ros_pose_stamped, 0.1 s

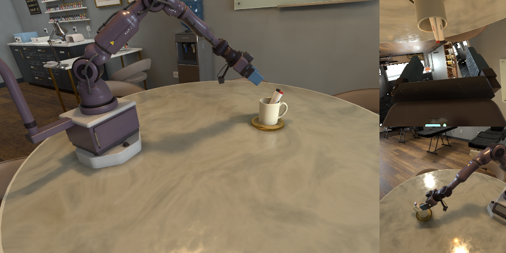R 414 439 206, 67 36 -65, -48 88 0, 94. Camera 687 -428 462, -51 72 -47, 84 54 -8
pose: {position: {x: 0.4142, y: 0.4385, z: 0.2059}, orientation: {x: -0.222, y: 0.881, z: 0.105, w: 0.405}}
gripper: {position: 0.0940}

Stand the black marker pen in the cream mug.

pose: {position: {x: 0.3945, y: 0.4280, z: 0.2370}, orientation: {x: -0.223, y: 0.881, z: 0.103, w: 0.404}}
